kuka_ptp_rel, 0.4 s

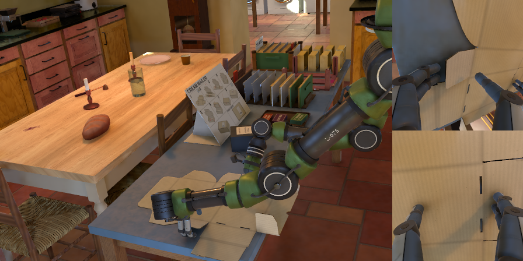R joints -10 8 90 37 -82 97, 546 -78 18, 17 -2 -99, 0 -100 2, 126, tips 0 -75 146, 12 74 147, -12 73 147. L joints 11 37 41 63 -94 74, 651 174 33, 0 -42 -91, 0 -91 42, 65, tips 0 42 145, 12 -40 146, -12 -40 147. Torso joints 625. Base. Camera 49 1240 915, 42 -81 -41, -90 -42 -11

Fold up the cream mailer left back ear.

R: GRIP(115.9)
R: SET_middle({middle_x 0.0, middle_y 0.9, middle_z -1.1})
L: PTP_REL {A1 -0.74, A2 -0.11, A3 0.10, A4 0.18, A5 0.65, A6 0.32}
L: GRIP(65.3)
